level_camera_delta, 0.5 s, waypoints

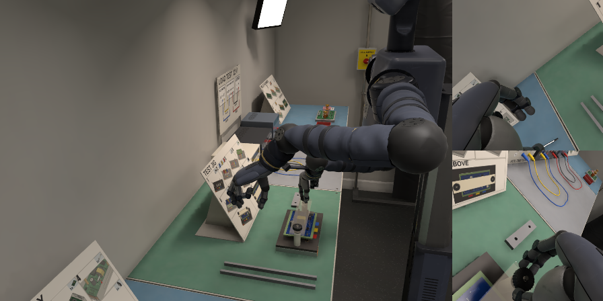R 270 721 1332, 0 100 0, 1 0 100, 26, tips 16 27 124, 24 68 125, 5 67 125, -10 43 56, -22 42 51. L 42 509 920, 0 100 0, 95 0 -31, 40, tips 15 -19 124, 24 -74 125, 6 -75 125, -10 -40 66, -21 -39 60. Base. Camera 822, -2 36 93, 100 5 0

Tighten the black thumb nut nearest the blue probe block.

R500498499500426501508t500496500i500504500m500504500r500500501l500500500 L500500500500500500501t500500500i500500500m500500500r500500500l500500500 B500500500
